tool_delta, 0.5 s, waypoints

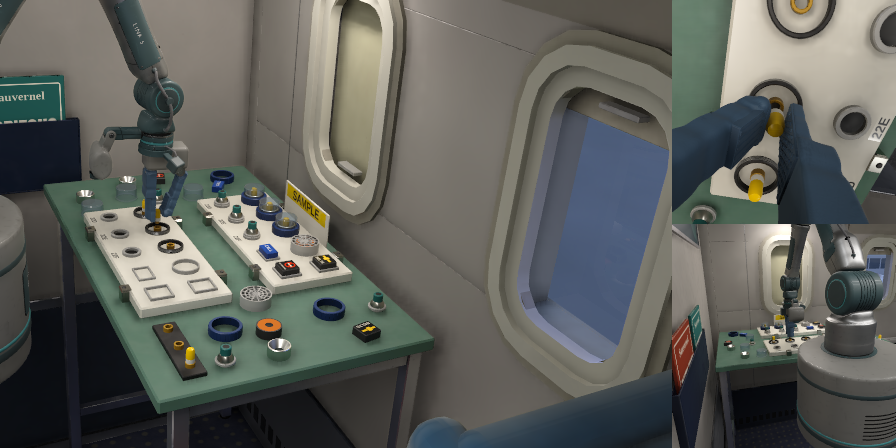R -306 695 1515, -3 100 -1, -90 -3 -44, 13. Base. Camera 755, 4 41 91, 100 -9 0

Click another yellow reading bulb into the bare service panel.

R501498510501499501490 B500500500
